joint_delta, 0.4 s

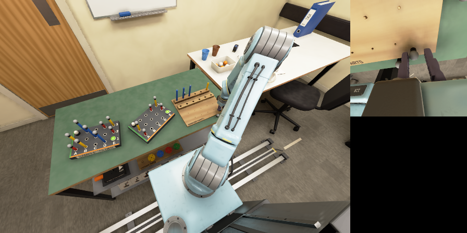R joints 57 42 10 116 -24 26 -40, 362 -345 33, 1 -1 -100, 1 -100 1, 30. Torso joints 480. Camera 6 153 698, 52 -25 -81, -43 -90 0

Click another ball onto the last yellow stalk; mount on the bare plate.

R499504498500500496502500
